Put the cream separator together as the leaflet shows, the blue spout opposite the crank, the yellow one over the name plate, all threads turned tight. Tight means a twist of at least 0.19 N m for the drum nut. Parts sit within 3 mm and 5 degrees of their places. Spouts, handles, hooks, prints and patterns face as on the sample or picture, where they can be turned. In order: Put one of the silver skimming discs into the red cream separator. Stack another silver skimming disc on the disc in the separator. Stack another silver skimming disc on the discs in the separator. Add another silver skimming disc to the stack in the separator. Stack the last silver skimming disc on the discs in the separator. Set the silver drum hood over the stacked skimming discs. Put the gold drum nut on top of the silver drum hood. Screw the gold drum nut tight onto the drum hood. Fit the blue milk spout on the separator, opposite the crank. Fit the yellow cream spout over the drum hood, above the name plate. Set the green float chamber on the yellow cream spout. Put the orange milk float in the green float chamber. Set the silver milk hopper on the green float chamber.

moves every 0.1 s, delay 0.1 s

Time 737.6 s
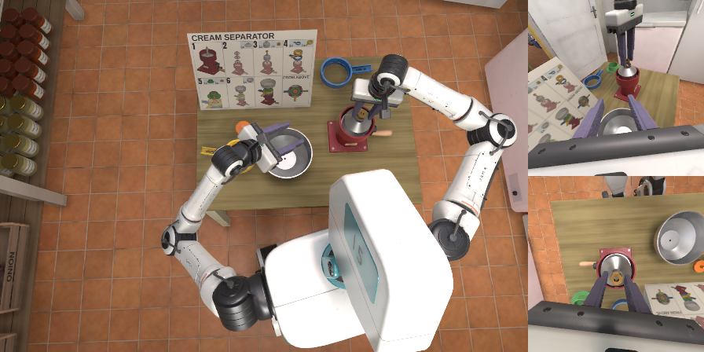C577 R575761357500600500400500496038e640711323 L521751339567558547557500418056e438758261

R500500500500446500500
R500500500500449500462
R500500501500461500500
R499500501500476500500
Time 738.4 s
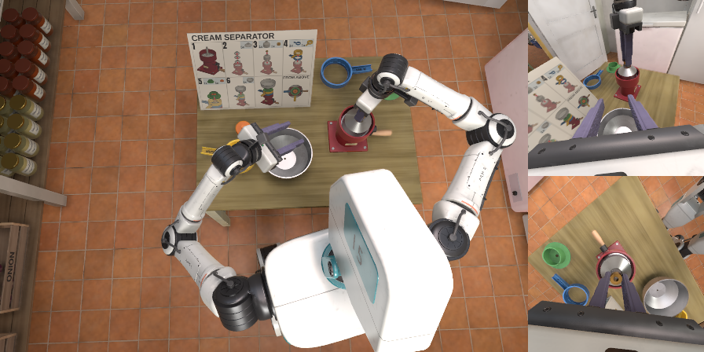C577 R575761357500600500425500434027e640710323 L521751339567558547558500418056e438759261

R500500500500546499500
R500500500500551500500
R500500500500553500500
R500500500500554500500
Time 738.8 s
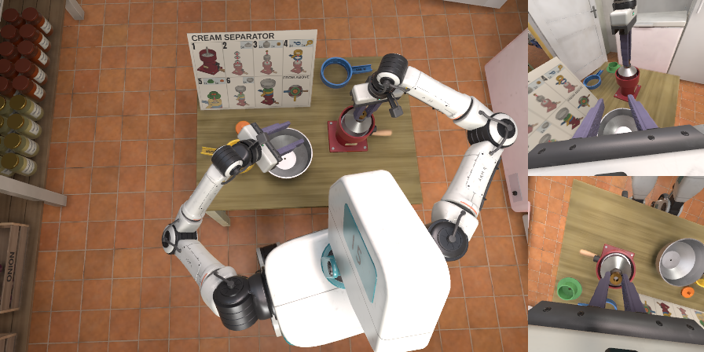C577 R575761357500600500400500502027e640710323 L521751339567558547558500418056e438759262

R500500500500555500500
R500500500500555500500
R500500500500554500500
R500500500500554500500
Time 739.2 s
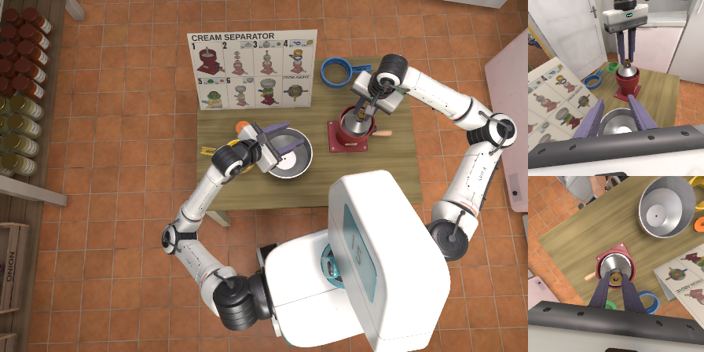C577 R575761357500600500433500575027e640711323 L521751339567558547557500418056e438759262

R500500500500555500500
R500500500499555500500
R500500500499554500500
R500500500500554500500e500496500
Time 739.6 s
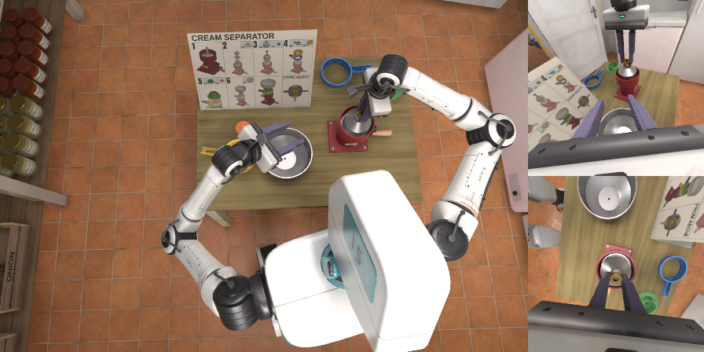C577 R575761357500600500510500600027e640711323 L521751338567558547557500418056e438759262

R500500500500555500500
R500500500499555500500
R500500500499554500500
R500500500500554500500
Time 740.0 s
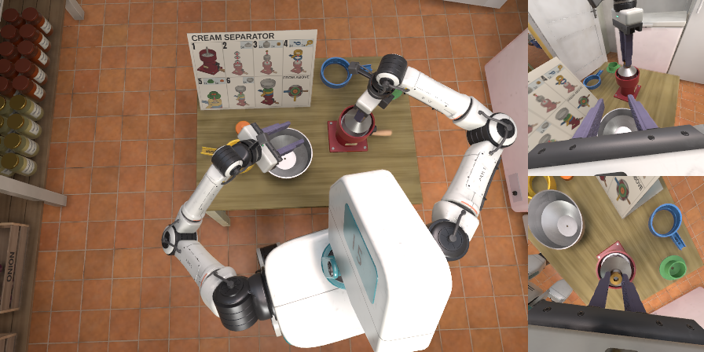C577 R575761357500600500580500560027e640710323 L521751338567558547557500418056e438758261

R500500500500555500500
R500500500500555500500
R500500500500554500500
R500500500500554500500
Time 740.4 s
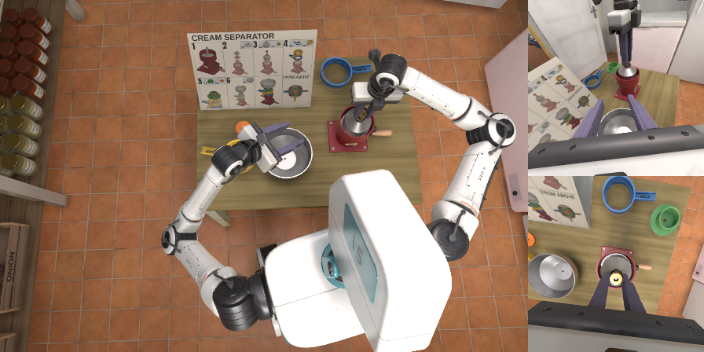C577 R575761357500600500598500482027e640711323 L521751339567558547557500418056e438758261

R500500500500555500500
R500500500500555500500e502498499
R500500500500554500500
R500500500500554500500
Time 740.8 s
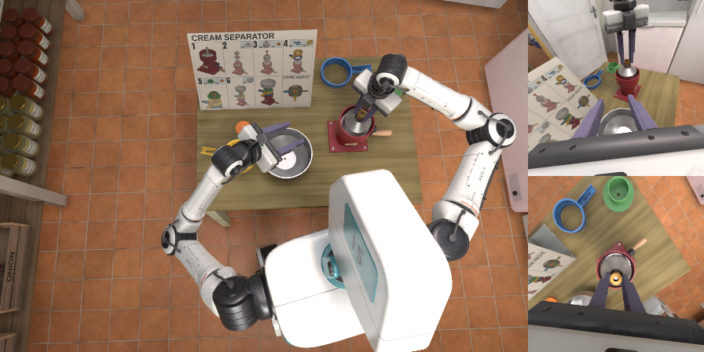C577 R575761357500600500554500416027e640711323 L521751339567558547557500418056e438758261

R500500500500555500500
R500500500500551500511
R500500500500535500500
R500500500500517500500
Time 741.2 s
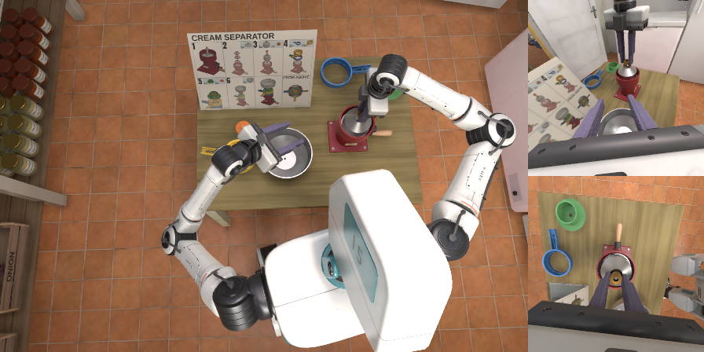C577 R575761357500600500486500401027e640711323 L521751339567558547557500418056e438758261

R500500500500506500500
hold
hold
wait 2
R500500500500483500500
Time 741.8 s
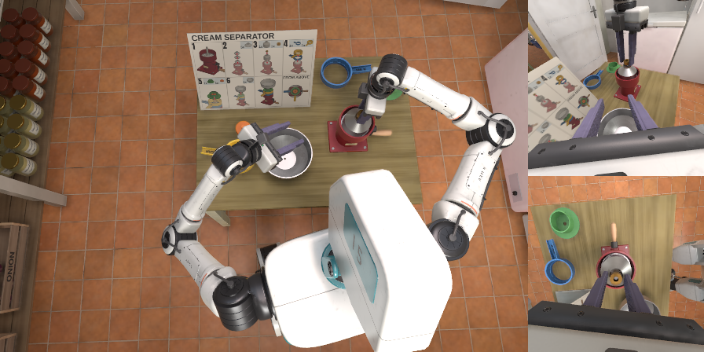C577 R575761357500600500481500402038e640711323 L521751339567558547557500418056e438758261

R500500500500464500500
R500500500500454500500
R500500500500449500500e502497499
R500500500500446500500
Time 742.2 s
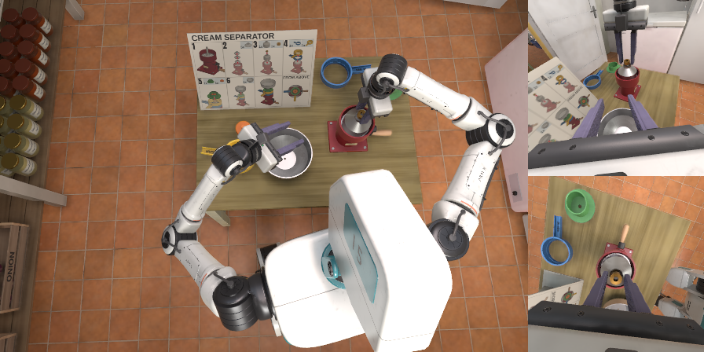C577 R575761357500600500534500406038e640711323 L521751339567558547557500418056e438758261

R500499500501446500500
R500500500500446500500
R500500500500446500500
R500500500500446500500
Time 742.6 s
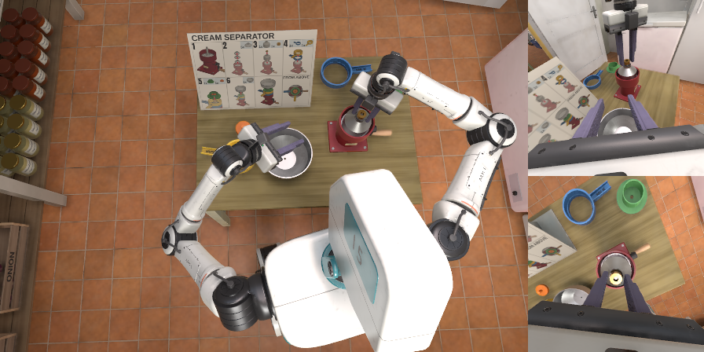C577 R575761357500600500592500461038e640711323 L521751338567558547557500418056e438758261

R500500500500446500500
R500500500500446500500
R500500500500446501500
R500499500500446501500
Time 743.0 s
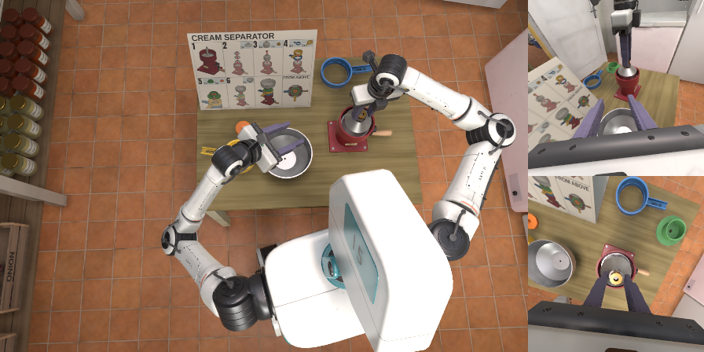C577 R575761357500600500591500541038e640711323 L521751339567558547557500418056e438758261

R500499500500447500500
R500500500500447500500e499496501
R500500500500446500500
R500499500500446500500
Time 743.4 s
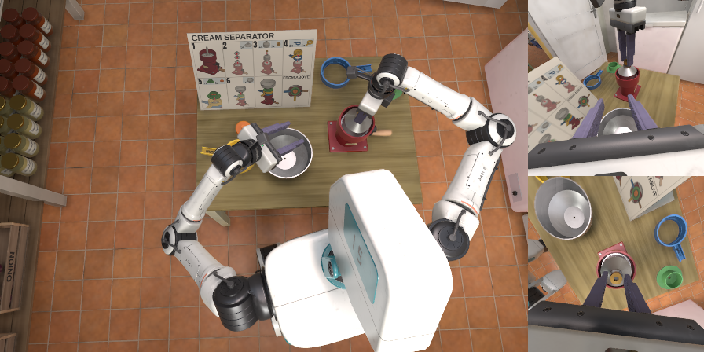C577 R575761357500600500533500594038e640710323 L520751339567558547558500418056e438759262

R500499500500446500500
R500501500500446500500
R500501500500446500500
R500500500500446500500
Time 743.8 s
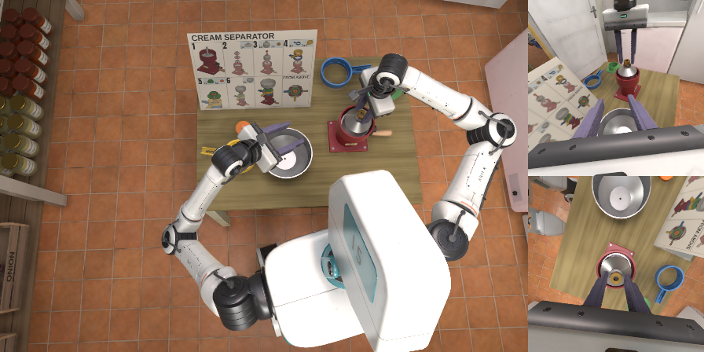C577 R575761357500600500454500589038e640711323 L521751339567558547557500418056e438759262

R500499500500446500500
R500500500500446500500
R500500500500446500500e500497500
R500500500500446500500
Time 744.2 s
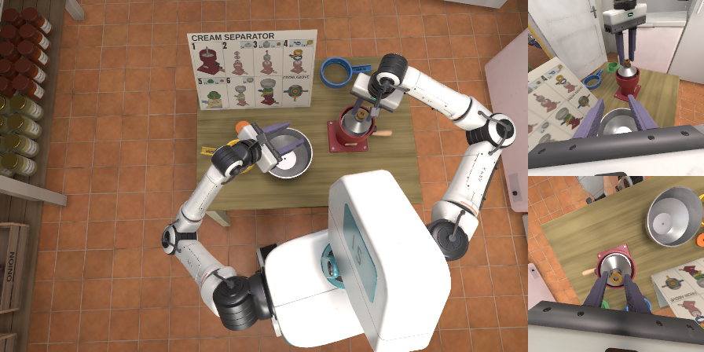C577 R575761357500600500404500527038e640711323 L521751338567558547557500418056e438759261

R500500500500446500500
R500500500500446500500
R500500500500449500462
R500500500500462500500
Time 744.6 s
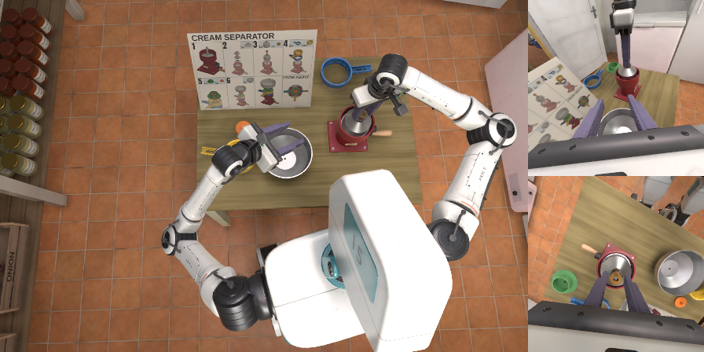C577 R575761357500600500415500448038e640711323 L521751339567558547557500418056e438758261

R500500500500477500500
R500500500500490500500
R500500500500501500500
R500500500500518500500
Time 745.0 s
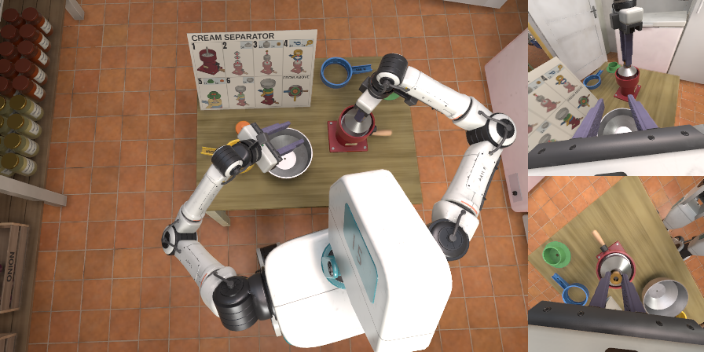C577 R575761357500600500433500425026e640711323 L521751339567558547557500418056e438758261

R500500500500535500500
R500500500500546500500
R500500500500552500500e502497499
R500500500500554500500
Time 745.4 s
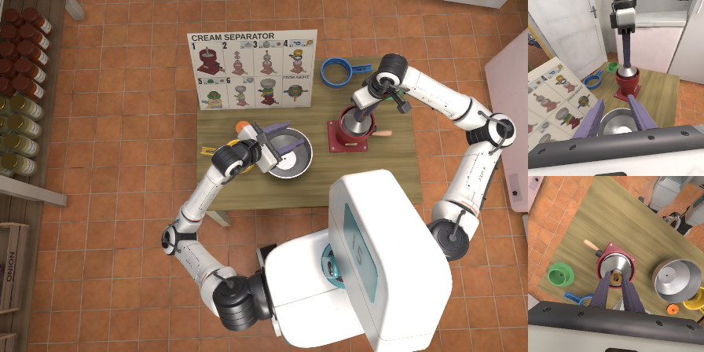C577 R575761357500600500404500472026e640710323 L521751339567558547557500418056e438758261

R500500500500554500500
R500500500500554500500
R501500500500555500500
R501500500500555500500
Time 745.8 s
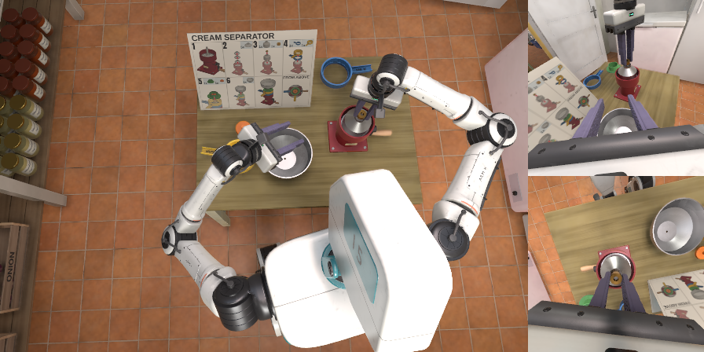C577 R575761357500600500414500551026e640711323 L521751339567558547557500418056e438758261

R501500500500554500500
R501500500500554500500
R501500500500555500500
R501500500500555500500e502497499
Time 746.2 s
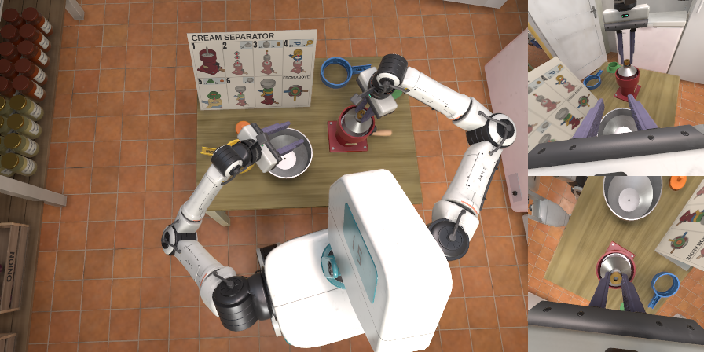C577 R575761357500600500479500598026e640711323 L520751339567558547557500418056e438758261

R501500500500554500500
R501500500500554500500
R501500500500555500500
R501500500500555500500
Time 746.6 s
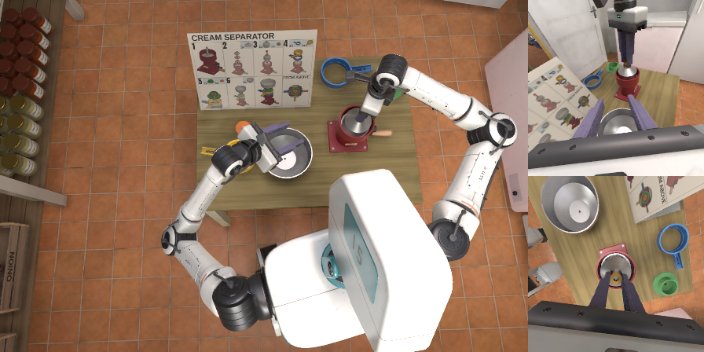C577 R575761357500600500558500582026e640711323 L521751339567558547557500418056e438758261

R501500500500554500500
R501500500500554500500
R501500500500555500500
R500500500500555500500e501496500
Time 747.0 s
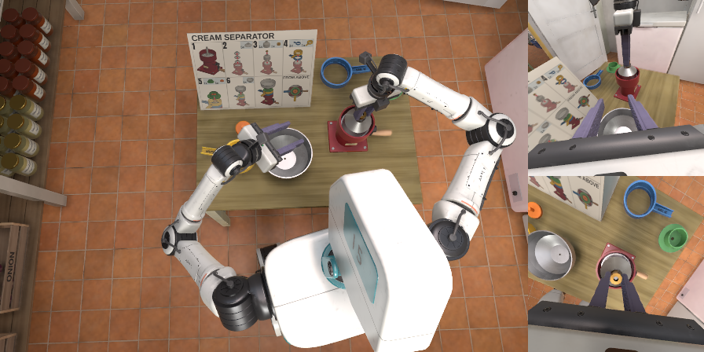C577 R575761357500600500599500513026e640711323 L521751339567558547557500418056e438758261

R500500500500554500500
R500500500500554501500
R500500500500554500500
R500500500500555500500
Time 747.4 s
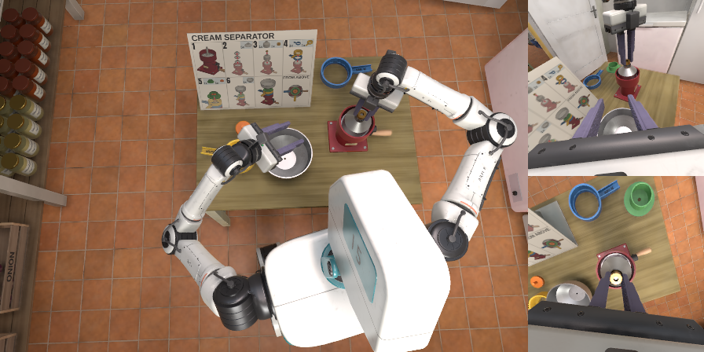C577 R575761357500600500577500436026e640710323 L521751339567558547558500418056e438759262

R500500500500555500500
R500500500500554500500
R500500500500551500512
R500500500500535500500
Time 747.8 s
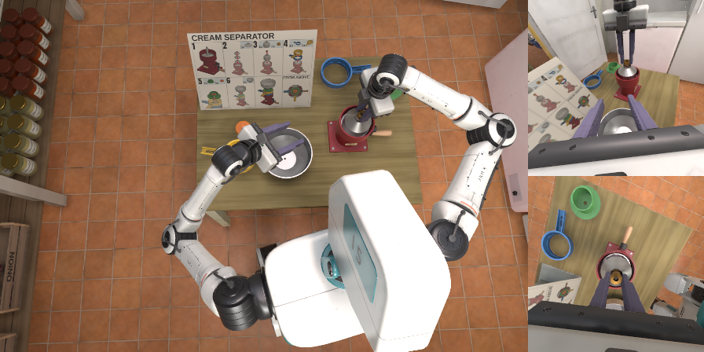C577 R575761357500600500506500400026e640711323 L521751339567558547557500418056e438759262

R500500500500517500500
R500500500500506500500
hold
hold
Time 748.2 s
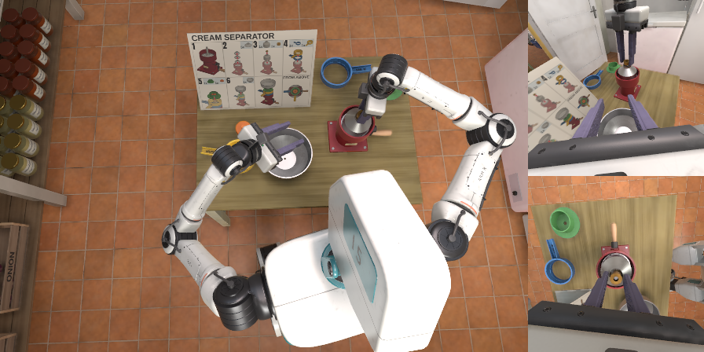C577 R575761357500600500481500402038e640711323 L521751339567558547557500418056e438759262

hold
hold
R500500500500483500500
R500500500500466500500
R500500500500456500500
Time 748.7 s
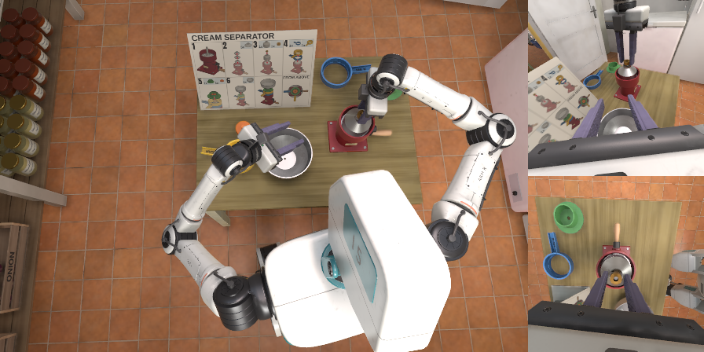C577 R575761357500600500506500400038e640711323 L521751339567558547557500418056e438759262

R500500500500452500500
R500500500500449500500e500497500
R500500500500448500500
R500500500500449500500
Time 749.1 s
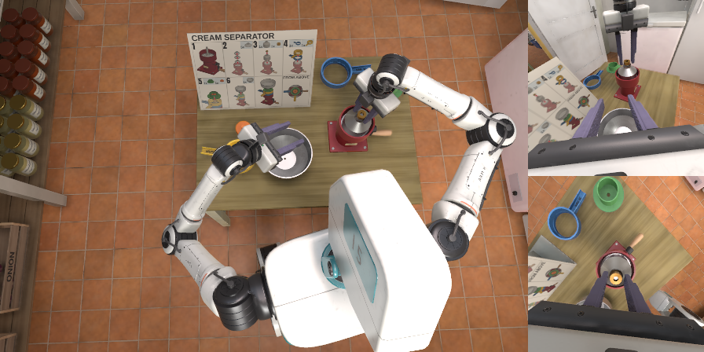C577 R575761357500600500573500432038e640710323 L521751339567558547557500418056e438758261

R500500500500449500500
R500500500500449501500
R500500500500449501500
R500500500501448500500
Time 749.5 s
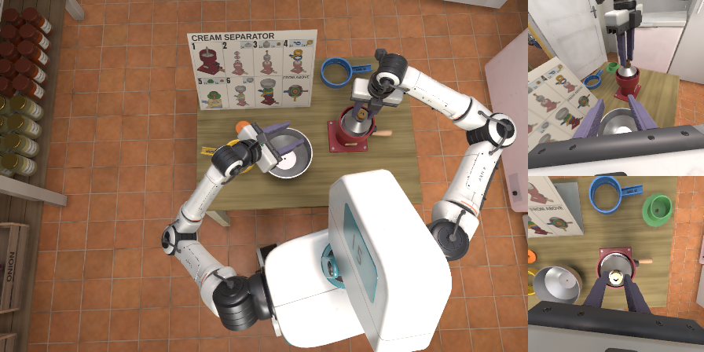C577 R575761357500600500600500502038e640711323 L521751338567558547557500418056e438758261

R500500500501448500500
R500500500500449500500
R500500500500449500500
R500500500500449500500e502497499
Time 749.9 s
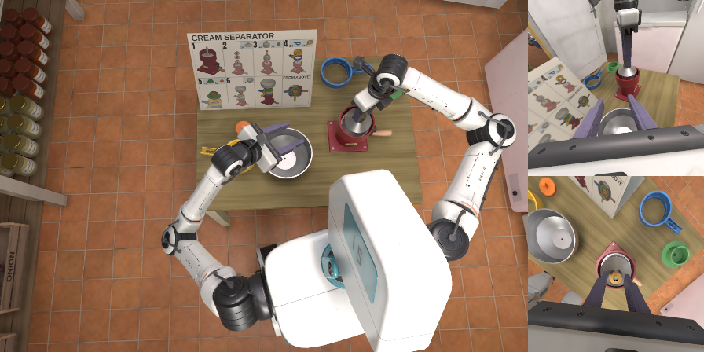C577 R575761357500600500569500572038e640711323 L521751339567558547557500418056e438758261

R500500500500449500500
R500500500500449500500
R500500500500448500500
R500500500500448500500
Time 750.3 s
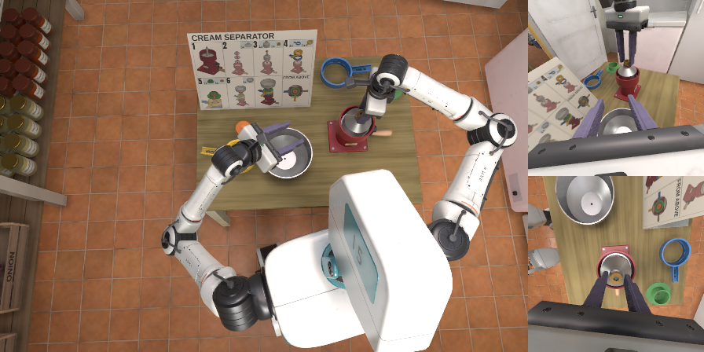C577 R575761357500600500498500600038e640711323 L521751339567558547557500418056e438758261

R500500500500449500500
R500500500500449500500
R500500500500449500500
R500500500500449500500
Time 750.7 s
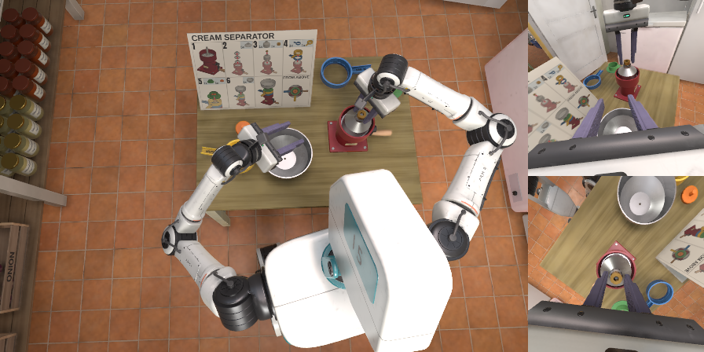C577 R575761357500600500429500570038e640711323 L521751339567558547557500418056e438758261

R500500500500451500463
R500500500500463500500
R500500500500477500500
hold
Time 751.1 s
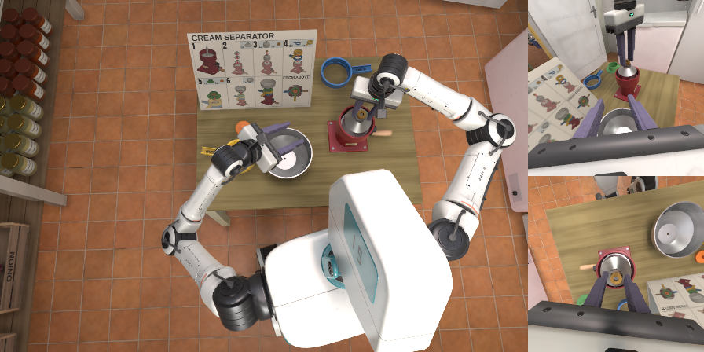C577 R575761357500600500402500521038e640711323 L521751339567558547557500418056e438758261

R500500500500501500500
R500500500500517500500e502496499
R500500500500533500500
R501500500500544500500
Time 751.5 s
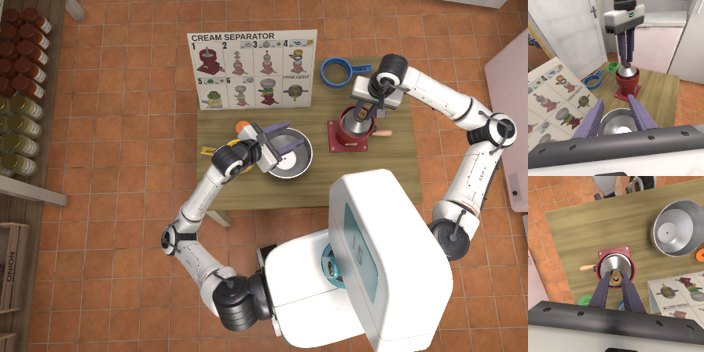C577 R575761357500600500410500544026e640710323 L521751338567558547557500418056e438758261

R501500500500550500500
R501500500500552499500
R501500500500552500500
R501500500500552500500
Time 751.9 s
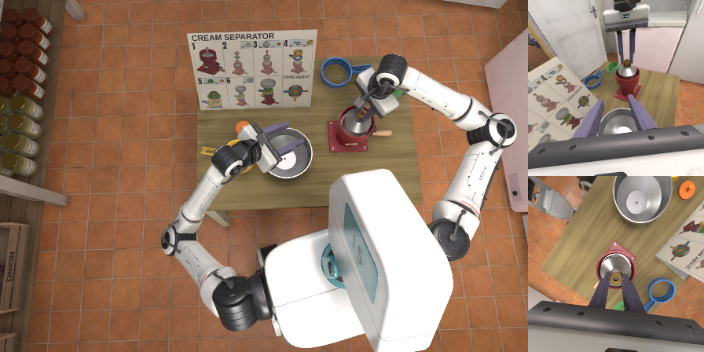C577 R575761357500600500466500594026e640711323 L521751339567558547557500418056e438758261

R501500500500552500500
R501500500500552500500
R501500500499552500500e499497501
R501500500499552500500
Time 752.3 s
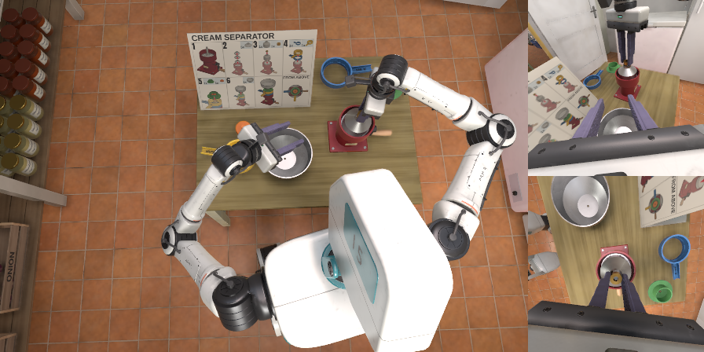C577 R575761357500600500542500591026e640711323 L520751339567558547558500418056e438758261

R501500500499552500500
R501500500499552500500
R501500500499552500500
R501500500500552500500
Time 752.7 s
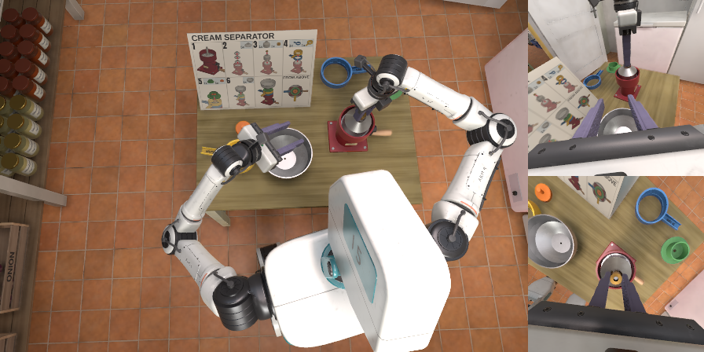C577 R575761357500600500594500534026e640711323 L520751339567558547558500418056e438759262

R501500500500552500500
R501500500500552500500
R500500500500552500500
R500500500500552500500e502497499
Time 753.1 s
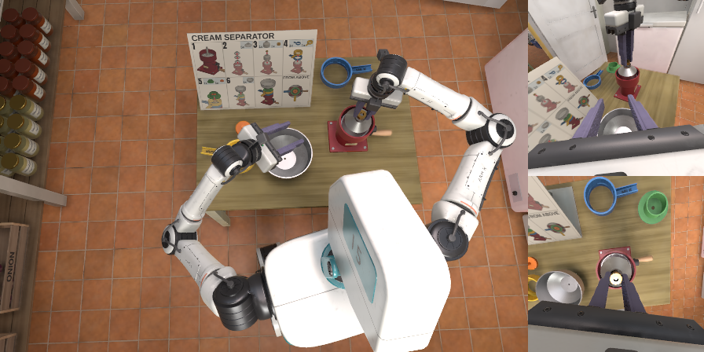C577 R575761357500600500590500457026e640711323 L521751339567558547557500418056e438759262

R500500500500552500500
R500500500500552500500
R500500500500552500500
R500500500500552500500
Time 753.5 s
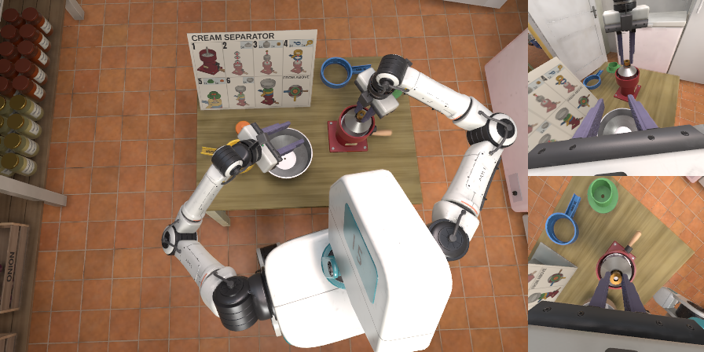C577 R575761357500600500533500406026e640711323 L521751339567558547557500418056e438758261

R500500500500549500511
R500500500500533500500
R500500500500516500500
R500500500500506500500
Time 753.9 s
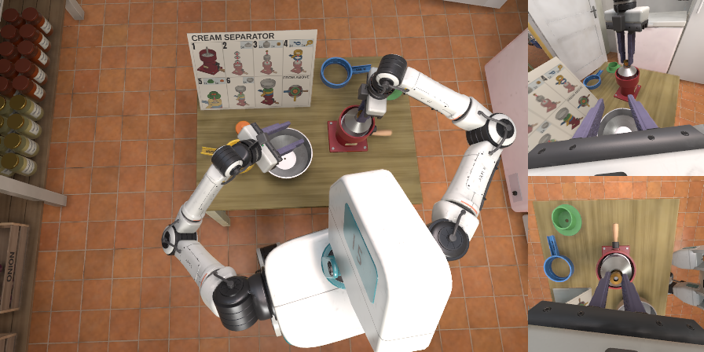C577 R575761357500600500483500401026e640711323 L521751338567558547557500418056e438758261

hold
hold
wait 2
R500500500500483500500
R500500500500466500500
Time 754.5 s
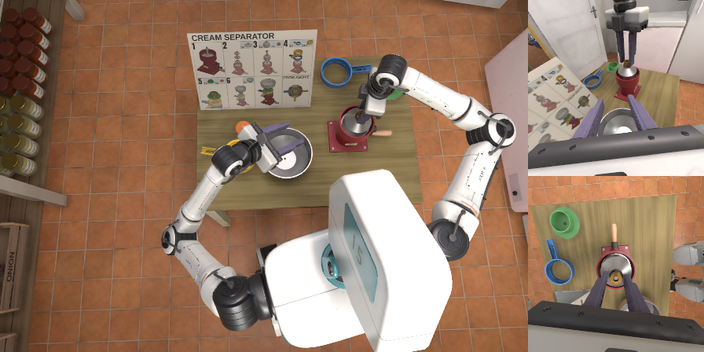C577 R575761357500600500485500401037e640711323 L521751339567558547557500418056e438758261

R500500500500456500500
R500500500500452500500
R500500500500449500500
R500500500500449500500
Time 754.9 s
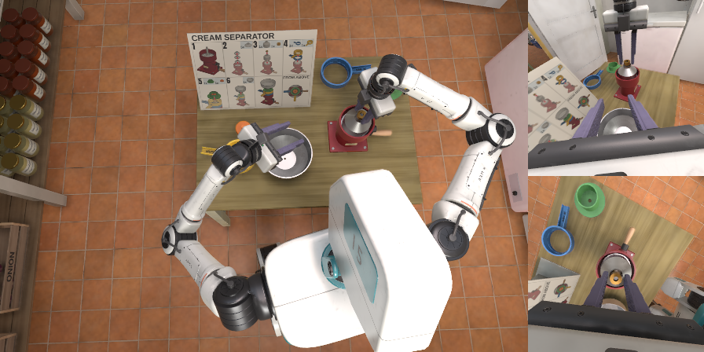C577 R575761357500600500550500413037e640711323 L521751339567558547557500418056e438758261

R500500500500449500500e502498499
R500500500500449500500
R500500500500448500500
R500500500500448501500
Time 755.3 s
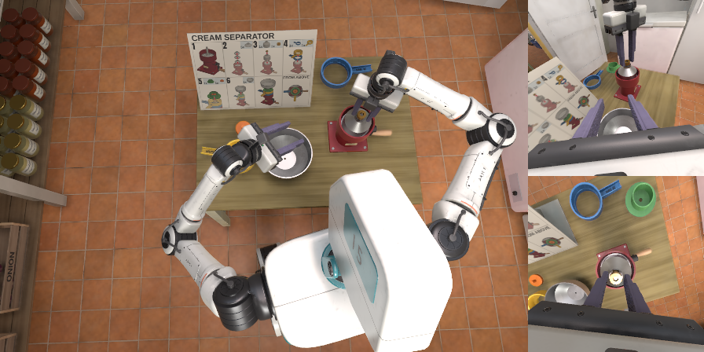C577 R575761357500600500596500474037e640711323 L521751338567558547557500418056e438758261

R500500500500449501500
R500500500500449500500
R500500500500449500500
R500500500500449500500
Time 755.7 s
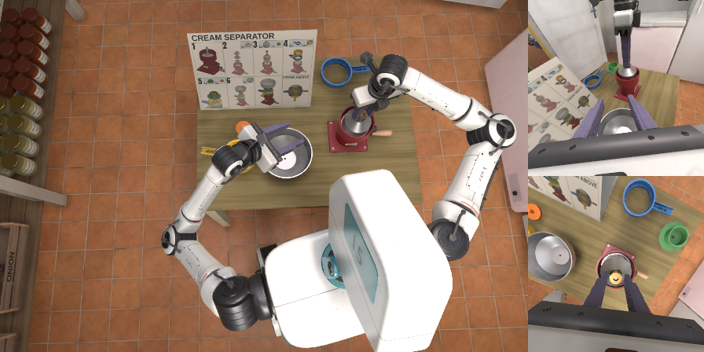C577 R575761357500600500587500549037e640711323 L521751338567558547557500418056e438758261

R500500500500449500500e502497499
R500500500500448500500
R500500500500448500500
R500500500500449500500
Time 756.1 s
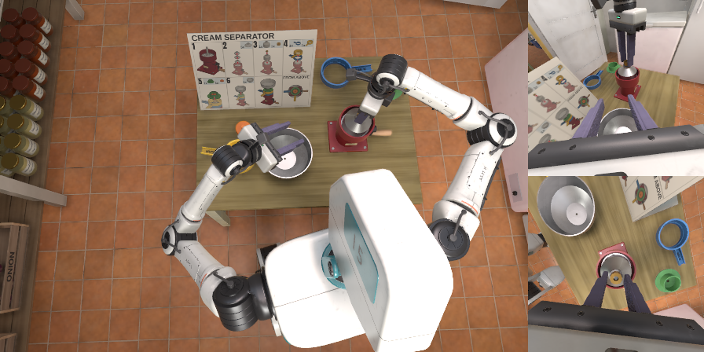C577 R575761357500600500527500596037e640711323 L521751338567558547557500418056e438758261

R500500500500449500500
R500500500500449500500
R500500500500449500500
R500500500500448500500
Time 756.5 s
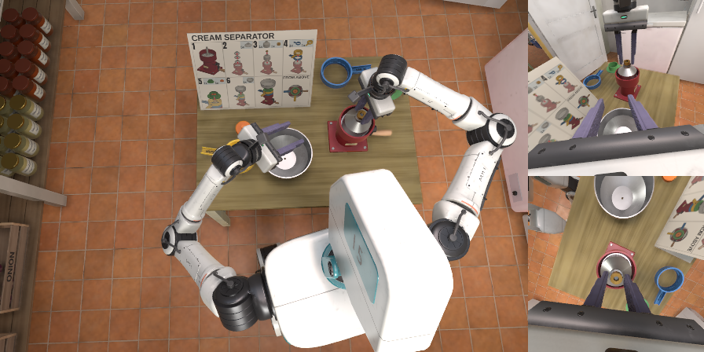C577 R575761357500600500452500588037e640711323 L521751338567558547557500418056e438758261

R500500500500448500500
R500500500500451500463
R500500500500463500500
R500500500500478500500
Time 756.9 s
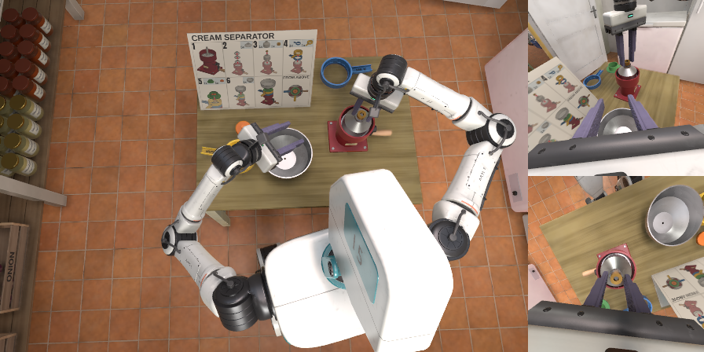C577 R575761357500600500405500532037e640711323 L521751339567558547557500418056e438758261

R500500500500491500500
R501500500500501500500
R501500500500517500500
R501500500500533500500e502497499
